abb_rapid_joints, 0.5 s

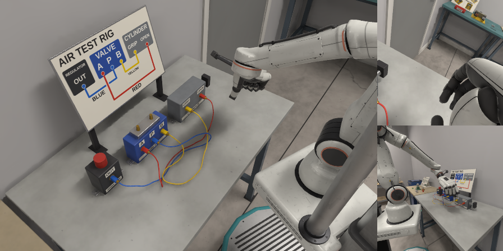R joints -27 -14 137 -65 67 104, 465 53 170, 18 8 -98, 42 -91 0, 14, tips 25 41 155, 25 92 157, 9 62 105, -14 57 94, -31 56 84. Torso joints 530. Base. Camera -209 670 957, 58 -34 -74, -51 -86 0
MoveAbsJ [-26.8,-13.9,137.1,-64.8,66.9,103.9], vmax, fine, tool0;
g_MoveTo 14.4;
Set_thumb [24.6,41.4,154.9];
Set_index [24.7,92.3,156.8];
Set_middle [9.1,62.0,105.4];
Set_ring [-14.2,57.3,93.9];
Set_little [-30.6,55.7,84.2];
Set_torso [530.0];
Set_base [0.0,0.0,0.0];

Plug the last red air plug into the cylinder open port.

MoveAbsJ [-26.9,-17.7,138.2,-64.0,70.1,100.0], vmax, fine, tool0;
g_MoveTo 14.6;
Set_thumb [24.6,41.5,154.9];
Set_index [24.7,92.0,156.8];
Set_middle [9.0,62.1,105.7];
Set_little [-30.3,55.7,84.4];
Set_base [0.1,0.1,0.0];
